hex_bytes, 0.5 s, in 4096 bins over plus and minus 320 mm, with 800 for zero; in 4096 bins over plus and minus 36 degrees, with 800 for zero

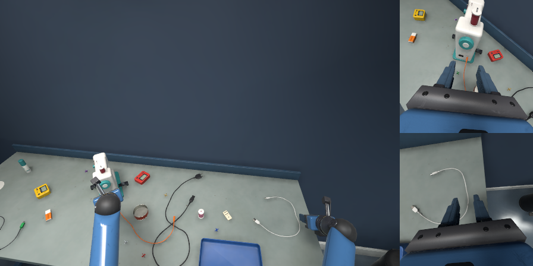R 470 808 462, 2 77 64, 100 0 -3, 34. L -388 710 506, -41 64 65, 85 0 53, 50. Base. Camera 896, 0 60 80, 100 0 0

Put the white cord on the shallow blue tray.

800800800800800800A338057FD7ED80080080077B800800800
